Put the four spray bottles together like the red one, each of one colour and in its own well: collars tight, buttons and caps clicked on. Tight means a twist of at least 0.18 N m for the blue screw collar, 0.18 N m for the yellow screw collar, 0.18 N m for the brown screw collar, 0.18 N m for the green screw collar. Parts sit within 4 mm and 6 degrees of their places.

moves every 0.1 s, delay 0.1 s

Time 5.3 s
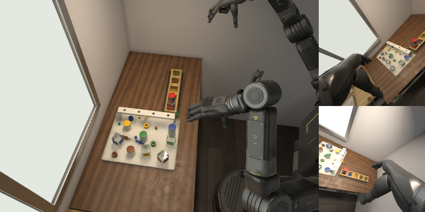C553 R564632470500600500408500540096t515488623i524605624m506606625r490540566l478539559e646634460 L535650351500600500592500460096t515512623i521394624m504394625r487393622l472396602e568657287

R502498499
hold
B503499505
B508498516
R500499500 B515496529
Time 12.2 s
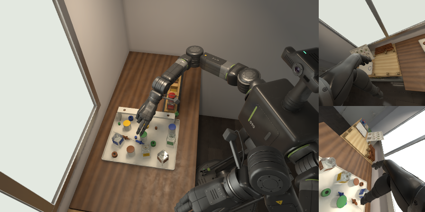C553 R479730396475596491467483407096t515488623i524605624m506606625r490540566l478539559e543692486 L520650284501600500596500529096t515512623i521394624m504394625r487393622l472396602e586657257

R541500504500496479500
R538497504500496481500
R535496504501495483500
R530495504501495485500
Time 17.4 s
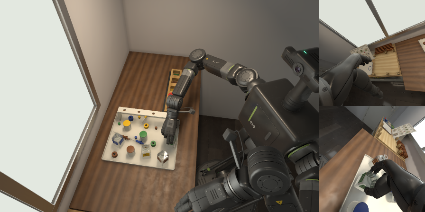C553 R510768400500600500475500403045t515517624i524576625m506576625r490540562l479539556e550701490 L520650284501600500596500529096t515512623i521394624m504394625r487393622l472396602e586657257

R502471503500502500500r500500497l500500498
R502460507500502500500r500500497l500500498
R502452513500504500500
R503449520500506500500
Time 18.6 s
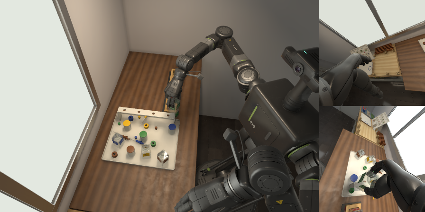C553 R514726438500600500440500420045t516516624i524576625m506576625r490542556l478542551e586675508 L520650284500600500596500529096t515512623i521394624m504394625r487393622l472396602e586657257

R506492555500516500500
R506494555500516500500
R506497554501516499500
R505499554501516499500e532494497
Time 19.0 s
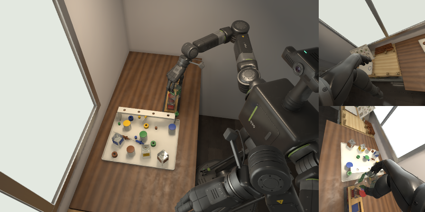C553 R516724461500600500424500435044t516516624i524576625m506576625r490542556l478542551e604668508 L520650285500600500596500529096t515512623i521394624m504394625r487393622l472396602e586657257

R505501555500516500500
R505502555500516500500
R506503555501516500500
R506504554501516500500
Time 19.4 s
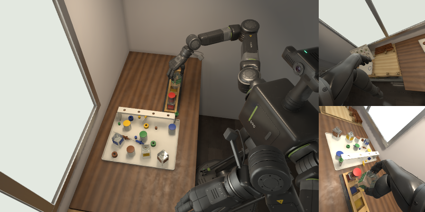C553 R519725485500600500411500455044t516516624i524576625m506576625r490542556l478542551e615666507 L520650285500600500596500529096t515512623i521394624m504394625r487393622l472396602e586657257

R505505554501516500500
R505507553501516500500
R505509553500516500500
R505511553500515500500
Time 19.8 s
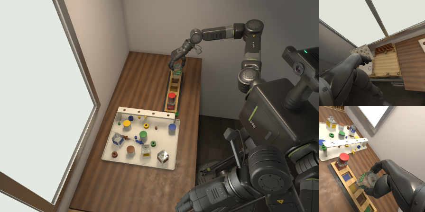C553 R521729508500600500403500477044t516516624i524576625m506576625r490542556l478542551e619667506 L521650285500600500596500529096t515512623i521394624m504394625r487393622l472396602e586657257

R505514553501515500500
R505517551501515500500
R504521548501515500500
R504526546501514500500
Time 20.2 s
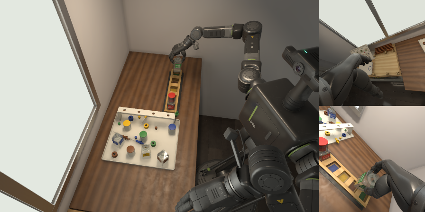C553 R523736530500600500400500498044t516516624i524576625m506576625r490542556l478542551e617669507 L521650285500600500596500529096t515512623i521394624m504394625r487393622l472396602e586657257

R504531540501512500500
R503535533501510500500
R501536522501507500500
R501534514501504500500
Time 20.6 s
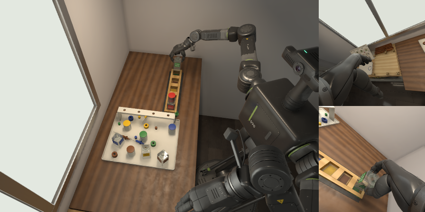C553 R524751544500600500401500513044t516516624i524576625m506576625r490542556l478542551e612676508 L521650285500600500596500529096t515512623i521394624m504394625r487393622l472396602e586657256

R500525506501502500500
R500514501
R500505499
hold
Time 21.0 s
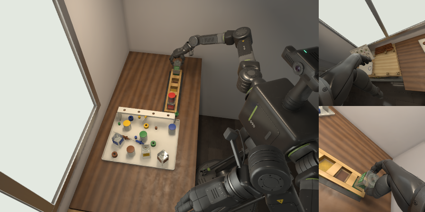C553 R524759546500600500401500515044t516516624i524576625m506576625r490542556l478542551e610679509 L520650285500600500596500529096t515512623i521394624m504394625r487393622l472396602e586657256

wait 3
R499499498
hold
R499499498
hold
hold
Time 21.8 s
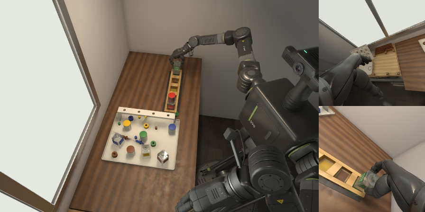C553 R524759546500600500401500515044t516516624i524576625m506576625r490542556l478542551e610679509 L521650285500600500596500529096t515512623i521394624m504394625r487393622l472396602e586657256

hold
R499499498
R499501498
R500503498
R500503499
R499503499
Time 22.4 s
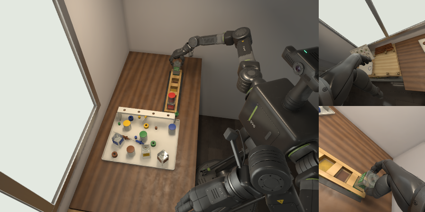C553 R524760546500600500401500515044t516516624i524576625m506576625r490542556l478542551e609680509 L520650285500600500596500529096t515512623i521394624m504394625r487393622l472396602e586657256

R499504499
R500504499
R500504499
R500504499
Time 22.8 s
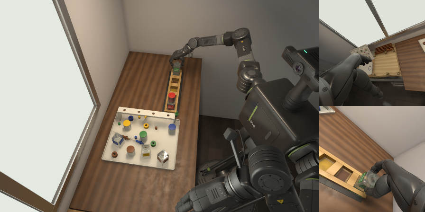C553 R524762546500600500401500515044t516516624i524576625m506576625r490542556l478542551e609681509 L520650285500600500596500529096t515512623i521394624m504394625r487393622l472396602e586657256

R500504499
R500504499
R500503499
R500504499
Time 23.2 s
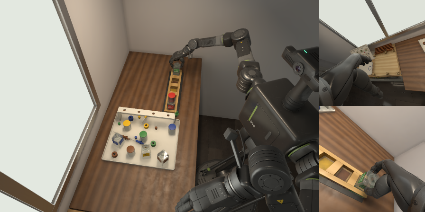C553 R524764546500600500401500515044t516516624i524576625m506576625r490542556l478542551e608682509 L521650285500600500596500529096t515512623i521394624m504394625r487393622l472396602e586657256

R500504499
R499504498
R500504499
R500504499
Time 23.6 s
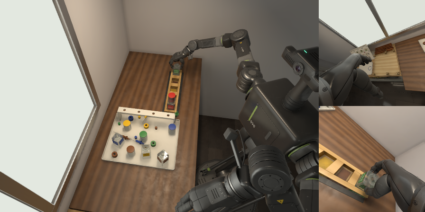C553 R524767546500600500401500515044t516516624i524576625m506576625r490542556l478542551e607683509 L521650285500600500596500529096t515512623i521394624m504394625r487393622l472396602e586657256

R500503499
R500503499
R500503499
R500502499
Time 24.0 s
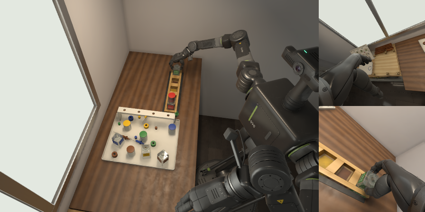C553 R524768546500600500401500515044t516516624i524576625m506576625r490542556l478542551e607684509 L521650285500600500596500529096t515512623i521394624m504394625r487393622l472396602e586657256

R500498499
hold
hold
hold
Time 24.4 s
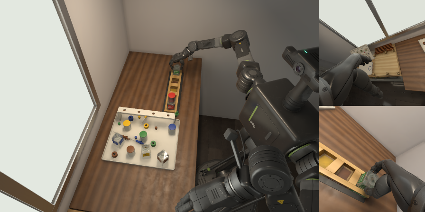C553 R524768546500600500401500515044t516516624i524576625m506576625r490542556l478542551e607684509 L520650285500600500596500529096t515512623i521394624m504394625r487393622l472396602e586657257

R500499498
hold
Rt500514498i500493499m499493499
Rt500503500i500498500m500498500
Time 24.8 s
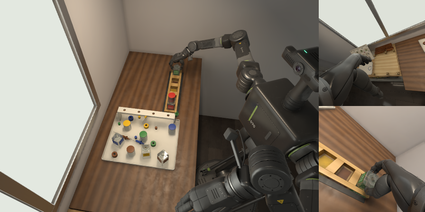C553 R524768546500600501401500515045t516516624i524576625m506576625r490542556l478542551e607684509 L521650285500600500596500529096t515512623i521394624m504394625r487393622l472396602e586657256

R500499499500499500500t500499500i500501500m500501500
R500499499500500500500t500499500i500501500m500501500
Rt500499500i500502500m500502500
Rt500498500i500502500m500502500
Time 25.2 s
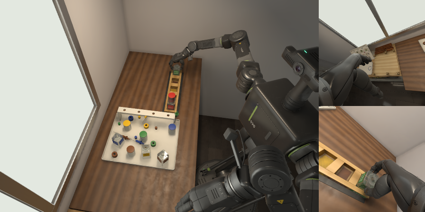C553 R524768546500600500401500515048t515514624i524578625m506578625r490542556l478542551e607684509 L520650285500600500596500529096t515512623i521394624m504394625r487393622l472396602e586657256

Rt500494500i500506500m500506500r500499502l500499501
Rt500496500i500505500m500505500r500497503l501498505
Rr500499506l500499504
R500495499r500499504l501498504
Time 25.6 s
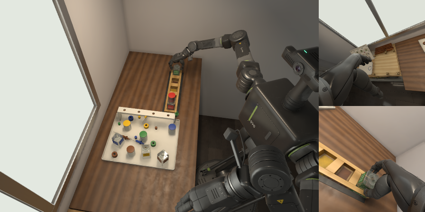C553 R524768546500600500401500515058t515510624i524583625m506583625r490540559l479540554e607684509 L521650285500600500596500529096t515512623i521394624m504394625r487393622l472396602e586657256

R500491499l500499504
R500484499r500500502l500499504
R500478499r500500502
R500473498r500500502
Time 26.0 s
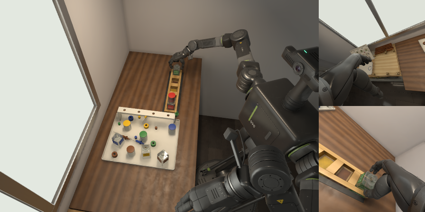C553 R524764546500600500401500515059t515510624i524584625m506584625r490540563l478539558e609681509 L520650285500600500596500529096t515512623i521394624m504394625r487393622l472396602e586657256

R500472498r500500502
R499477499r500500502
R499485499
R499492499
